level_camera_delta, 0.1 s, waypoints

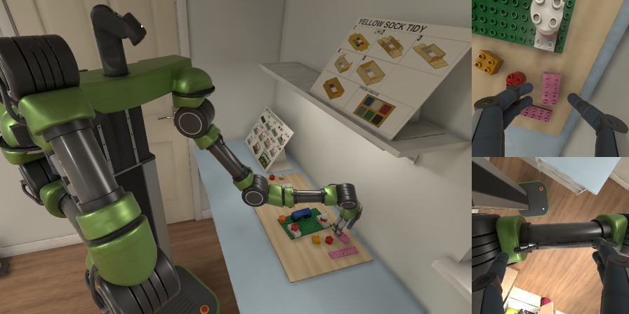R -304 305 379, 0 100 0, 76 0 -65, 126, tips 0 -75 146, 12 74 147, -12 74 147. L 490 856 772, -1 100 0, 88 1 48, 53, tips 0 36 145, 12 -35 147, -12 -35 147. Base. Camera 1699, 1 54 84, 100 -2 0

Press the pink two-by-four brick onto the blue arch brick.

R500500500500500500500 L502507498499502500501t500500500i500500500m500500500 B500500499
